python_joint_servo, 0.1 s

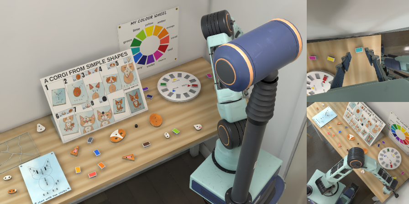R joints 28 38 -41 112 36 38 10, 248 -418 63, 0 -8 -100, -98 20 -1, 54. Torso joints 317. Base. Camera -346 835 1314, 48 -53 -70, -76 -65 -2
arm.servo_j([0.489, 0.667, -0.721, 1.961, 0.635, 0.670, 0.182])
arm.gripper.move(0.054)
torso.move(0.317)
base.move(0.000, 0.000, 0.000)

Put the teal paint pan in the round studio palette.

arm.servo_j([0.494, 0.678, -0.725, 1.967, 0.644, 0.658, 0.197])
arm.gripper.move(0.055)
